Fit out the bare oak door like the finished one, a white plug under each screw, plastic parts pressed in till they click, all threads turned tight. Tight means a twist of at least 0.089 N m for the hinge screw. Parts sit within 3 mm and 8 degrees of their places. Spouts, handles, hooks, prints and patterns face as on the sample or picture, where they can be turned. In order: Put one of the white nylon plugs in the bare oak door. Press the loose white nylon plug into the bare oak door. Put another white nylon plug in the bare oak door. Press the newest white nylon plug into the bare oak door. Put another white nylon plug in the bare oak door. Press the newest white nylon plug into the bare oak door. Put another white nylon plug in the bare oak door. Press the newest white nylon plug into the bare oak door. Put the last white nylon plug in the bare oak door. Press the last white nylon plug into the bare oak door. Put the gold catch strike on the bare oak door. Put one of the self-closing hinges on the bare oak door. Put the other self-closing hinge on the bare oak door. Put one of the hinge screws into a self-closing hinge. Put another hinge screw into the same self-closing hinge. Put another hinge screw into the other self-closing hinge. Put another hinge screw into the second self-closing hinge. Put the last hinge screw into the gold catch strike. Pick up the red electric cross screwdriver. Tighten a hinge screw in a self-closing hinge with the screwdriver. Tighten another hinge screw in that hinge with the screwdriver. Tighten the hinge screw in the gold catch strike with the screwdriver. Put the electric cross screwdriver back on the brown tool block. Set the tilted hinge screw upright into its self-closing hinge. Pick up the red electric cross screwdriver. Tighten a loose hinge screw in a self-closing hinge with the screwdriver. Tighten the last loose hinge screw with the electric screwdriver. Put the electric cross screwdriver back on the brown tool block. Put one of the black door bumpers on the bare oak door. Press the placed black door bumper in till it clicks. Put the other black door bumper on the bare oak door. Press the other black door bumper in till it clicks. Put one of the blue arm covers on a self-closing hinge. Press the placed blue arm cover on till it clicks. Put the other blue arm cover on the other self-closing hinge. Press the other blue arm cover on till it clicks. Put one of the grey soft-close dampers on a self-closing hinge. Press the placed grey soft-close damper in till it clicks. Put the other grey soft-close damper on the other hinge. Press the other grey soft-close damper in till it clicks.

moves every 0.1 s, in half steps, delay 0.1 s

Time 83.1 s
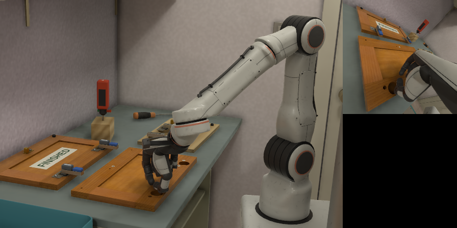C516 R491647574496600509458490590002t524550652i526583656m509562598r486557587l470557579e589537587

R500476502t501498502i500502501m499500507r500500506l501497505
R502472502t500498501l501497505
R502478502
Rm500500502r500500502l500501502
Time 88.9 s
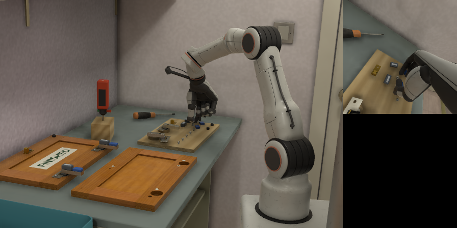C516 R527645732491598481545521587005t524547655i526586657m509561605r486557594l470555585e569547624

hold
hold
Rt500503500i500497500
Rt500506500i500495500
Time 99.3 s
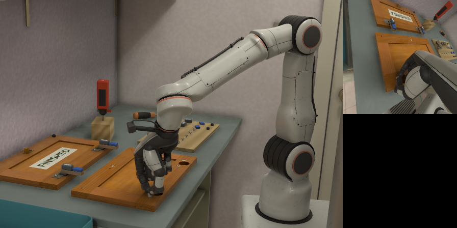C516 R489645558509598481458522588000t524552655i526579657m509562598r486558586l469557578e586537586

Rt500497500m500500503r500500503l500500502
Rt500499500l501498504
Ri500500499m500500503r500500503l501499504
Rm500500503r500500503
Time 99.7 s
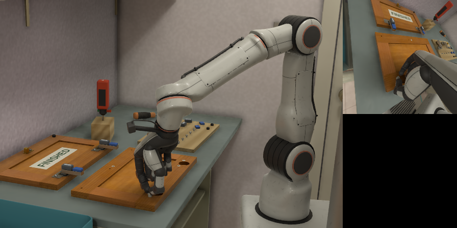C516 R489645558509598481458522588004t524548655i525585657m509562601r486558589l469555582e586537586

Rm499500503r500500503l500500502
Rm499500503
R502498500504500502500r500499502
R504498500512500505500
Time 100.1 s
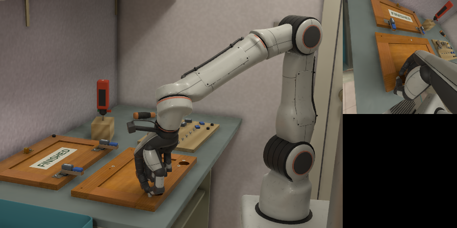C516 R489645558509598481458522588003t524548655i525585657m509561604r486558593l469555584e586537586

R506498496521500510500
R507498493523500512500
R506500496517500509500
hold
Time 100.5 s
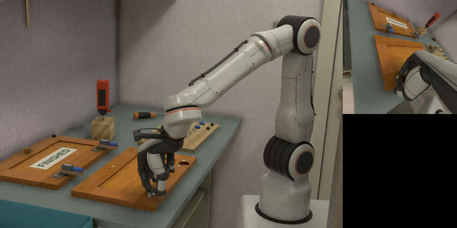C516 R489645558502600495457505590003t524548655i525585657m509561605r486557594l469555584e585537585

hold
R500498502
hold
hold
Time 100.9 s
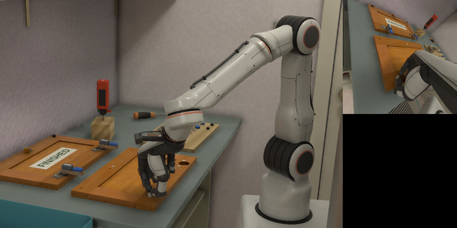C516 R489645558502600497458504590003t524548655i525585657m509561605r486557594l469555584e585537585

R502494502
R500488502
R496490504504500502500
R493496509508500503500
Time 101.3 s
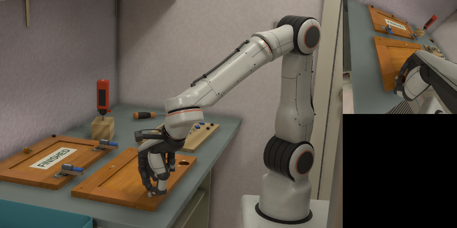C516 R489644558502600496458504590003t524548655i525585657m509561605r486557594l469555584e585537585

R489500513513500507500
R487500517517500509500
R491500513515500507500
R495502508508500503500
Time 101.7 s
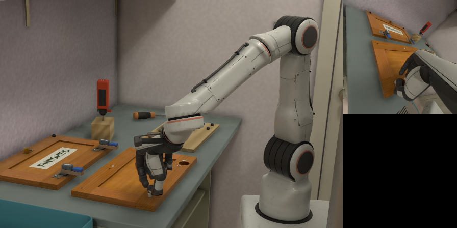C516 R487644562497600507458492590003t524548655i525585657m509561605r486557594l469555584e583537583

R497504506504500502500i501500500
R498506504
R502506500
R504506500
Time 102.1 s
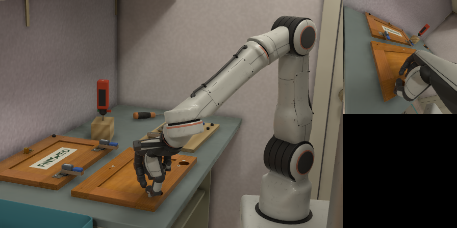C516 R486645563496599510458489590003t524549655i526585657m508561605r486557594l469555584e581537582

R502506500i499500500
R502508502t500499500
R502510502
R502512502
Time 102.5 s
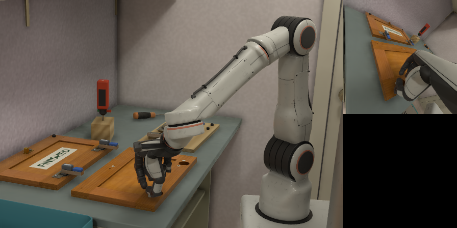C516 R486645562496599510458489590002t524550654i526585657m508561605r486557594l469555584e581537582

Rt500498502
hold
Rt501497503
hold
R502508502
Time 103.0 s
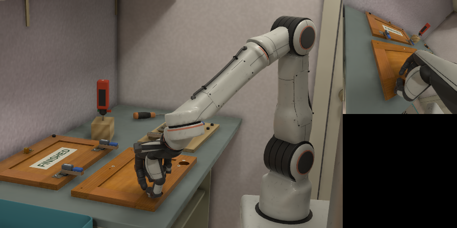C516 R486646562496599509458490590002t524550653i526585657m508561605r486557594l469555584e581537582

R502512502t500496503
R502518502t500496504
R502522504
R502526504t501495504
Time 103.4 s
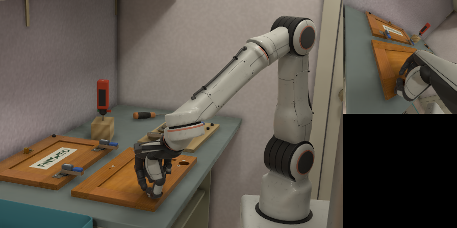C516 R486646562495599509458490590002t524550653i526585657m508561605r486557594l469555584e581537581

R502526504
R502530504t501494505
R502530504t501495504
R502530504t501498503i500498500m500500498r500501498l501501498
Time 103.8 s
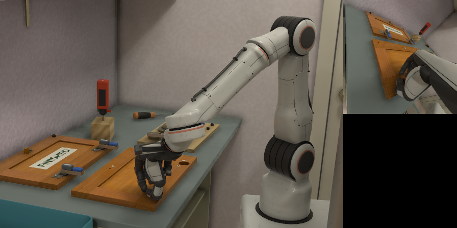C516 R486648562495600509458490590002t524551652i526585656m508562605r486557594l469555584e580537581

Rt501499502m500500496r500500496l501501497
Rm500500495r500500496l501501496
R502526504r500500497
R502510504t501498503i500499501m501500500r500500499l501500500
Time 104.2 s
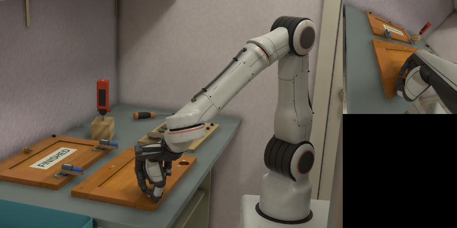C516 R486648562495599509458490590002t524551651i526585655m509562600r486557590l470556581e580537581

R502494504t501497503i500501501m500500503r500500503l500500502
R502484504t500496503i499502501l500499503
R502476502t500496502i499502501m500500503r500500503
R502470502m500500503r500500502l500500502
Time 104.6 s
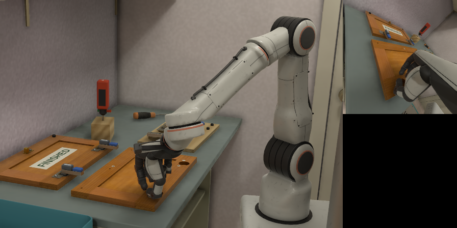C516 R486646562496599510458490590005t524548654i525586656m509562603r486557592l470556583e581537582

R500466504
R501464514500502500500
R505466530500504500500l501500501
R509478557498508500500
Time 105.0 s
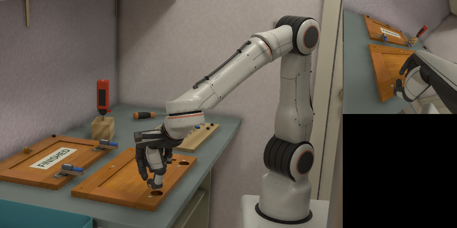C516 R486638564496599510458489590007t524546655i525587657m509561605r486557594l469556584e584537584

R513492583498512500500
R515498603498514502500
R515500609498514502500
R518498615500516500500
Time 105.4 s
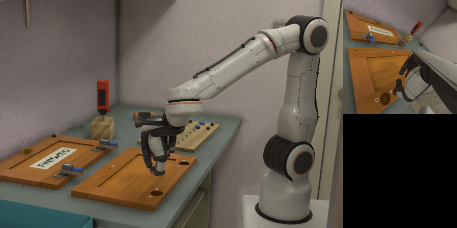C516 R489637582496600508466492594007t524546655i525587657m509561605r486557594l470556585e592537589

R518498613500516500500
R518500613500516502500
R518500613500516502500
R516498613502516500500
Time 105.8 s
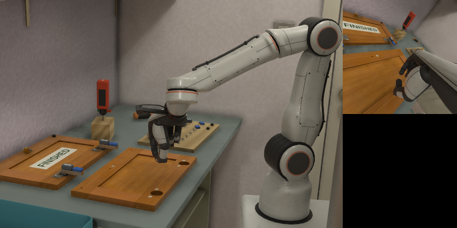C516 R492637606497600505477494597007t524546655i525587657m509561605r486557594l470556585e601538590

R516500613502518500500
R516500613502518502500
R517500611502516502500
R518500613502516500500
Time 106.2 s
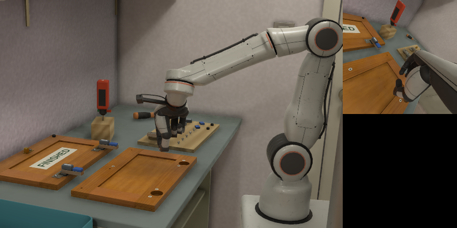C516 R495636630497600504489496599007t524546655i525587657m509561605r486557594l470556585e602538586

R515498611502516500500
R516498613502516500500
R516500613502516500500
R516500613502516500500
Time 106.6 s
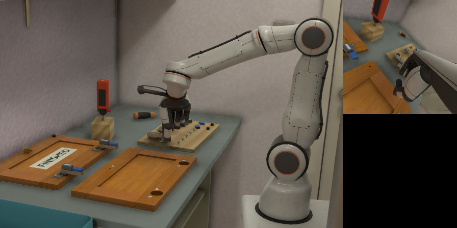C516 R498636651498600502499498600007t524546655i525587657m509561605r486557594l470556585e596537584

R515498611502516500500
R515498611502516500500
R515500611502516500500
R516500613502518500500
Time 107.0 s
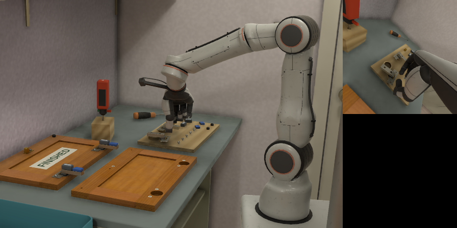C516 R502636678498600501511500599007t524546655i525587657m509561605r486557594l470556585e586537588

R516498613502516500500
R516498613502516500500
R515500611502516500500
R516500613500516498500
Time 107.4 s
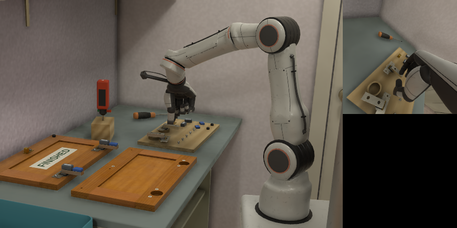C516 R505636702498600499523501597007t524546655i525587657m509561605r486557594l470556585e575538599

R513500611500516498500
R513500607502516500500
R512500599502514500500
R510506575502510500500
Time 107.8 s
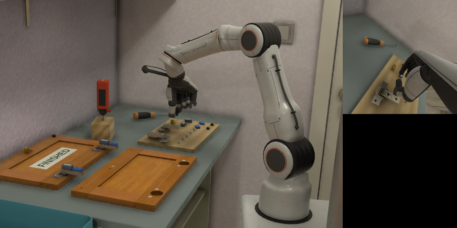C516 R508636725499600497534503594007t524546655i525587657m509561605r486557594l470556585e565544614

R506516552504508500500
R502524524504504500500
R501526506
R500516498
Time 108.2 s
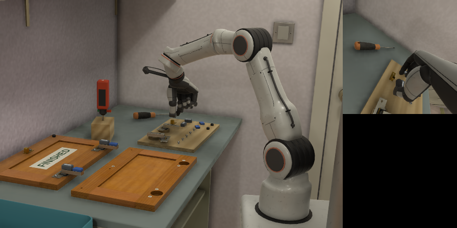C516 R509640735499600498538502592007t524546655i525587657m509561605r486557594l470556585e561549623

hold
hold
hold
hold
hold
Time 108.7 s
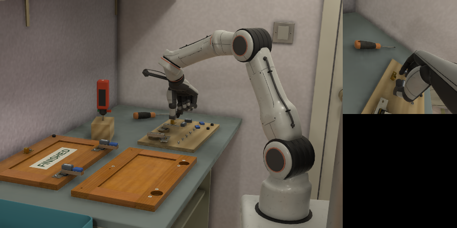C516 R509641735499600499538502592007t524546655i525587657m509561605r486557594l470556585e561549623

R502498496
hold
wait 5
R496502500
R490506501500502500500
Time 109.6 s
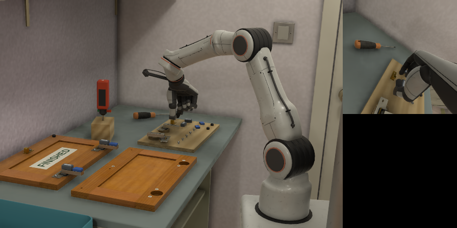C516 R509641734499600499538502592007t524546655i525587657m509561605r486557594l470556585e561549623

R486512503
R486516503500502500500
R492516503
R496514500
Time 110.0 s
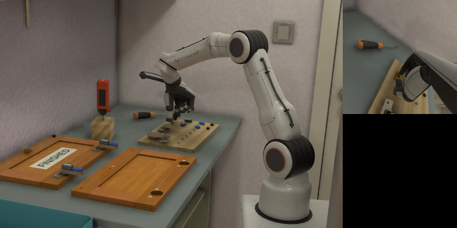C516 R506645735499600498540502592007t524546655i525587657m509561605r486557594l470556585e559551625

hold
R500500498
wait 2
Rt500505500i501494500
hold
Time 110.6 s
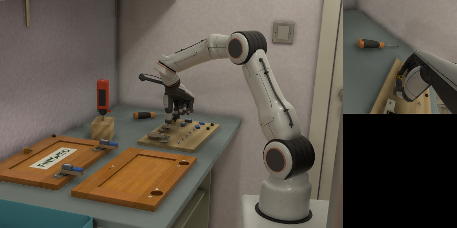C516 R506646735499600498540502592007t524546655i525587657m509561605r486557594l470556585e558552626

Ri501494500
Rt500503500i501494500
Rt500500499i500498498
Rt500503498i500496497m500500497r500501497l500500497
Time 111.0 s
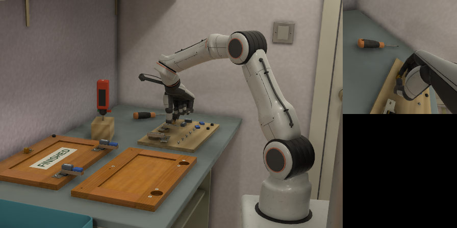C516 R506646735499600498540502592000t524550655i526581658m509561605r486557594l470556585e558551626

Rt501506496i501494495m500500495r500500496l501500496
Ri501494497r500500496
Rt501507497i501493497m500500495r500500496l501501496
Rm500500496r500500496
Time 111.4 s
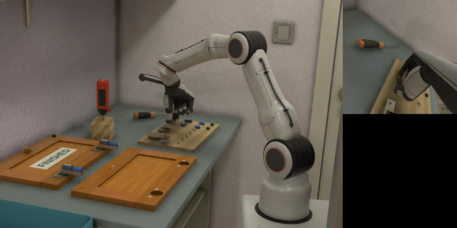C516 R506646736499600498540502592000t525551653i526580656m509561601r486557590l470556581e558551626

Rm500500496r500501496l501501497
Rm500500496r500501496l500501497
Rm500500496r500501496l500501497
Rm500500496r499501496l500501497
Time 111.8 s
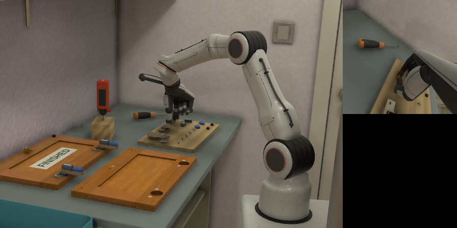C516 R506646736499600498540502592000t525551654i526580656m509562595r486558585l470557577e558551626

R500494498m500501496r499501496l500501497
R500492498
R500488498m500502498r500502498l500501498
R502482498
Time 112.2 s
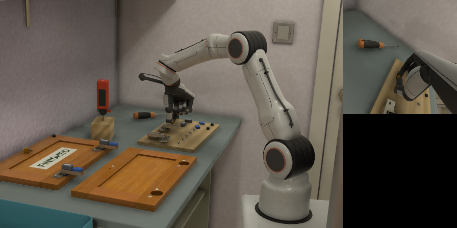C516 R506646736499600498540502592000t525551654i526580656m509562590r486559581l469559573e558551626

R502472498
R499462494
R497448488
R492450473
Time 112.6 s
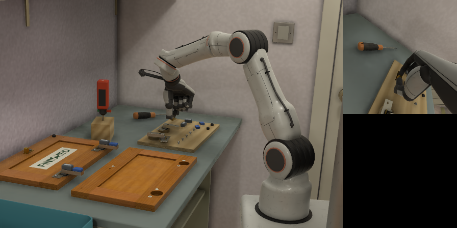C516 R506641735499600499540502592000t525551654i526580656m509564589r486560580l469559572e559550624

R483470447
R473488424
R466496409
R463498399502498500500
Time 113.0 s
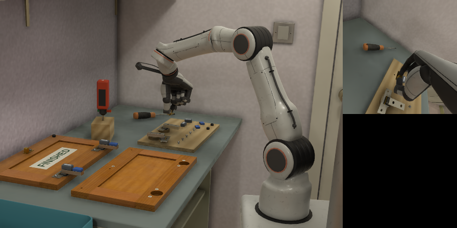C516 R502634725499600499540501592000t525551654i526580656m509564589r486560580l469559572e561547618

R463500395
R463498395
R463500397498500498500
R465500399498500498500
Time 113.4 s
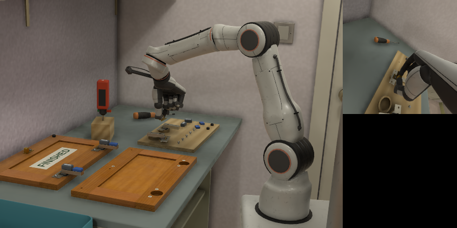C516 R494634703499600501539499592000t525551654i526580656m509564589r486560580l469559572e563543607

R463500397
R463500397498498500500
R463500397
R463500397
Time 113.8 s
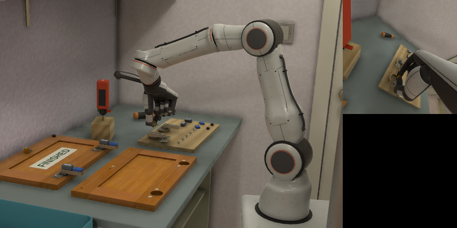C516 R486634681500600502538499592000t525551654i526580656m509564589r486560580l469559572e565541600

R463500399498500498500
R463500397
R461500397498498500500
R461500399498498500500
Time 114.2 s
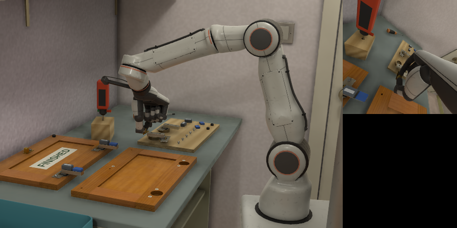C516 R480634662501600502538498592000t525551654i526580656m509564589r486560580l469559572e564540595

R463500399
R463500397498500500500
R463500399500498500500
R461500397
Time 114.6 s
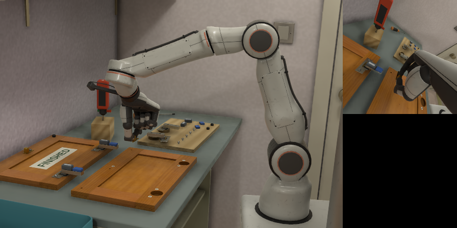C516 R472634640501600503538497593000t525551654i526580656m509564589r486560580l469559572e560541590

R461500397
R464502403
R466502413498500498500
R474512432
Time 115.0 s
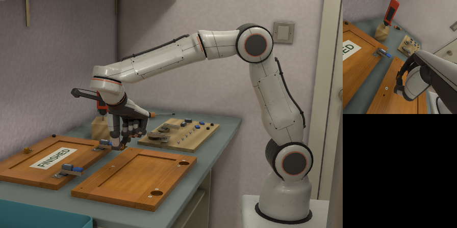C516 R463634616501600504537496593000t525551654i526580656m509564589r486560580l469559572e554543585

R484530455498498500500
R494538478
R499534494
R500524500
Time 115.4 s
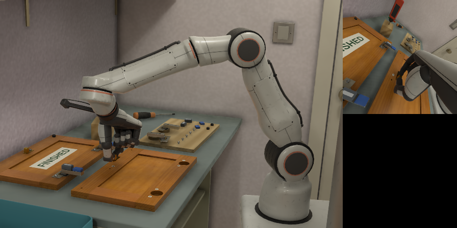C516 R459639605502600504536495593000t525551654i526580656m509564589r486560580l469559572e548546582

hold
R502500502
hold
hold
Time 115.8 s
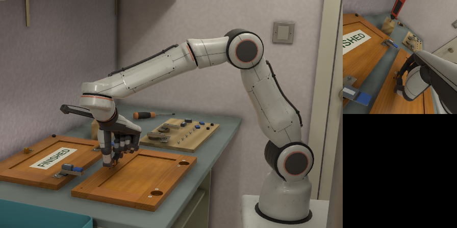C516 R459642605502600504536496593000t525551654i526580656m509564589r486560580l469559572e547547582

hold
hold
R502498502
hold
R502498502
R502498502
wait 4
Rt500506498i501492496r499501499
hold
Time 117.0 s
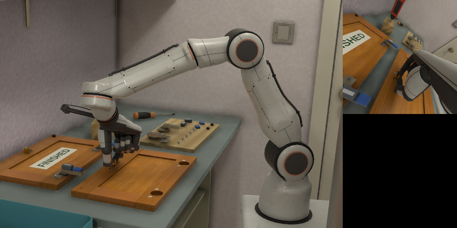C516 R459642605501600504536496593000t525551654i526580656m509564589r486560580l469559572e547546582

hold
R496498502
R490500505
R488502505
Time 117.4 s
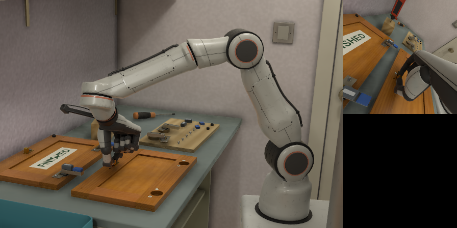C516 R458642605501600504536496593000t524551654i526580656m509564589r485561579l469560572e547547582

R490500505
R496500502
R500502502
hold
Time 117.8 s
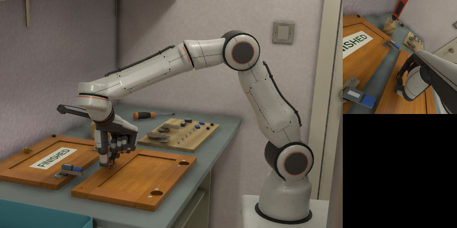C516 R456643606502600504536496593000t524551654i526580656m509564589r485561579l469559572e545548582

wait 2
R502500500
R502502500
R502504500
hold
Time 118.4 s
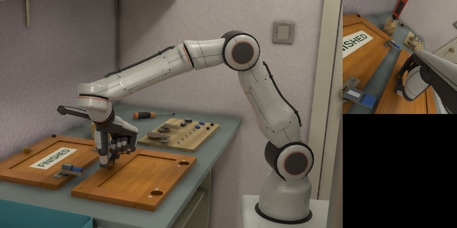C516 R456644606501600504536496593000t524551654i526580656m509564589r485561579l469559572e545548582

R502500500
hold
hold
R502502502
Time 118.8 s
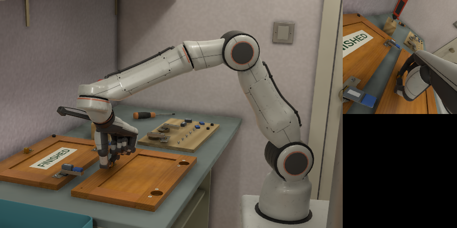C516 R456644606501600504536496593000t524551654i526580656m509564589r485561579l469559572e545548582

R502504502
R502504500
hold
hold
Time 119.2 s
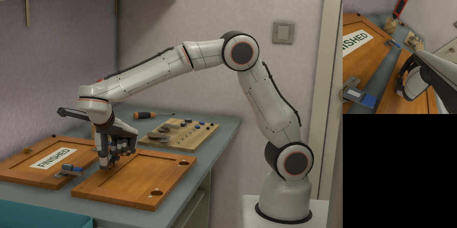C516 R456645606501600504536496593000t524551654i526580656m509564589r485561579l469560572e544548582

hold
Rt501503499i501496498
Rt500500499i500499500
Rt500499500i500501500
Rt500498500i500502500
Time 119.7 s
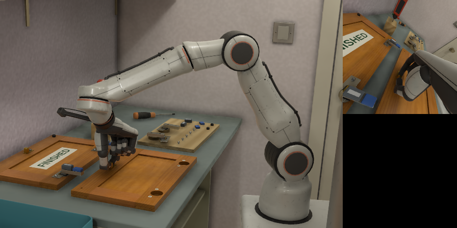C516 R456645606501600504536496593001t524550654i526581657m509564589r485561579l469559572e544548582

Rt500498500i500502500
Rt500497500i500503500
Ri499503500
Rt500499500m500500501r500500501l500500501
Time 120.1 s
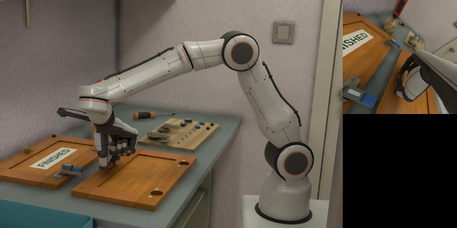C516 R456645606501600504536496593005t524548654i526583657m509564589r485561579l469559572e544548582

Ri499502499m500499506r500498505l501498505
Ri500502500m500499508r501498505l500498504
Rt500500501m500500508r501498509l501497507
Rm500500504r500499507l500500505
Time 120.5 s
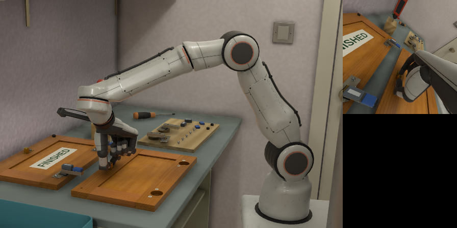C516 R456645606501600504536496593007t524547654i525587656m509563595r486559584l469558576e544548582

Rm500500503r499499506l500500504
Rm500500503l501500502
Rr500500503l501500502
R502492502t500496500i499503500m499500503l501500502
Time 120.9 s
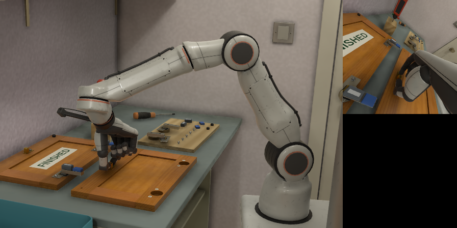C516 R456645606501600504536496593007t524547655i525587657m509563600r486557591l469557581e544548582

R502478502m499500503r500500502
R504464506l500499501
R507456513m500499502l500499501
R517462533m500499502
